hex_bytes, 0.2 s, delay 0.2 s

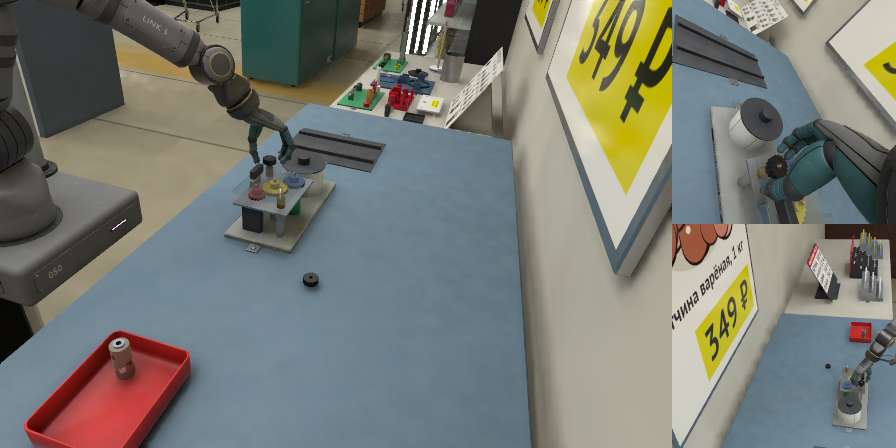R -101 408 859, 0 100 0, 95 0 31, 39, tips 13 13 105, 18 64 105, 3 65 105. Base. Camera 528, 5 55 84, 100 -9 0

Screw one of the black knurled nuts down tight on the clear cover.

849854801800800800867800800800800800800800800800800800800
